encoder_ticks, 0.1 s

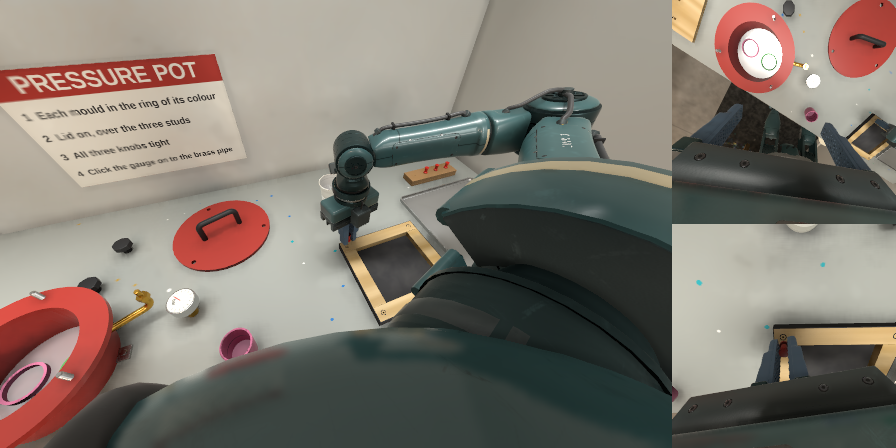R joints 86 78 -97 131 82 -82 61, 326 -303 52, 0 0 -100, -13 -99 0, 12. L joints 134 34 -103 99 -52 98 -118, 394 133 339, 0 0 -100, 0 -100 0, 110. Torso joints 386. Base. Head -42 47. Camera 88 -53 464, 51 -46 -73, -67 -74 0
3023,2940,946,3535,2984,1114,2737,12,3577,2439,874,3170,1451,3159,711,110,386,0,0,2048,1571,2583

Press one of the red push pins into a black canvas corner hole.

3023,2940,946,3535,2984,1114,2736,0,3576,2440,873,3170,1451,3157,711,110,387,0,0,2048,1571,2583
